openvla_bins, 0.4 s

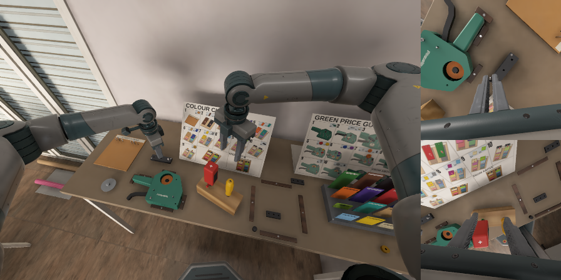R 72 43 627, 0 65 76, 67 56 -49, 58. L -239 67 818, 0 65 76, -53 -65 55, 8. Base. Camera 762, 0 -65 -76

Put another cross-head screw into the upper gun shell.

128 128 128 128 128 128 116 165 179 65 128 128 128 0 128 128 128
